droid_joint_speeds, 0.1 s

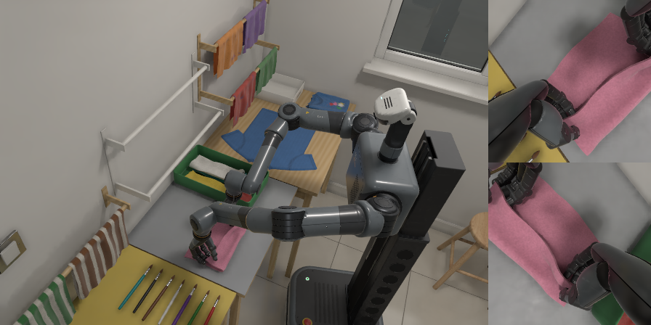R joints 79 35 -91 92 83 -69 83, 525 6 38, -57 9 -81, 80 -13 -58, 17, tips 16 30 124, 25 64 125, 6 64 125, -14 63 121. L joints 93 42 -117 76 113 -52 16, 602 184 35, -53 25 -81, -73 35 58, 16, tips 16 -30 123, 25 -63 125, 6 -63 124, -14 -63 121. Torso joints 616. Base. Camera 465 1039 1346, 4 -73 -68, -99 -12 7

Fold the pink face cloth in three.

[0.08, 0.09, -0.08, 0.23, -0.33, 0.03, 0.28, 0.78, -0.001, 0.027, 0.001, -0.007, -0.032, -0.009, 0.000, -0.026, 0.001, 0.008, -0.034, 0.000, 0.12, 0.23, -0.12, 0.39, -0.27, 0.47, 0.26, 0.76, -0.001, -0.023, 0.003, -0.007, 0.032, 0.002, 0.000, 0.032, 0.002, 0.008, 0.029, 0.000, 0.001, 0.000, 0.000, 0.00]
